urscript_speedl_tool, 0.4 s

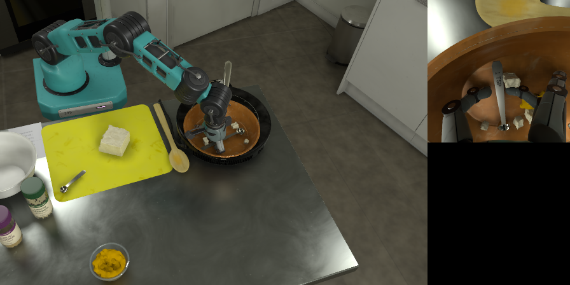R 88 1034 821, 6 99 11, -47 -7 88, 20, tips 0 -18 108, 19 83 111, 0 17 109, -19 86 109. Camera 2001, 7 78 62, 100 -9 0

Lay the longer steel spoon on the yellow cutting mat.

speedl(in_tool([-0.001, 0.000, -0.004, 0.00, 0.00, 0.00]), a=5)
rq_move(234)
set_thumb([0.000, 0.016, -0.001])
set_index([0.000, 0.003, -0.003])
set_middle([0.000, -0.017, -0.001])
set_ring([0.000, 0.000, 0.000])
